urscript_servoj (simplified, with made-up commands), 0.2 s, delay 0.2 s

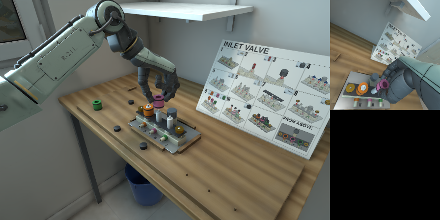R joints 47 2 114 -17 -83 25, 386 -384 159, 0 0 -100, 26 -97 0, 26, tips 20 34 149, 30 78 150, 8 80 150, -14 51 67. Torso joints 784. Base. Camera -176 -351 448, 85 -8 -52, -11 -99 -2
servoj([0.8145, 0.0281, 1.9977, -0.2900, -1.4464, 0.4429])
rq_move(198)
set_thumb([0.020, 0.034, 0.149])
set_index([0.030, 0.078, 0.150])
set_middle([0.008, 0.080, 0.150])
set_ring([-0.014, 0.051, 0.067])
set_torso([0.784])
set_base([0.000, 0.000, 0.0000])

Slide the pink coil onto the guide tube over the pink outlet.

servoj([0.8157, 0.0052, 1.9792, -0.2876, -1.3891, 0.4612])
rq_move(230)
set_thumb([0.020, 0.044, 0.147])
set_index([0.030, 0.074, 0.149])
set_middle([0.008, 0.075, 0.149])
set_base([0.000, 0.000, 0.0001])
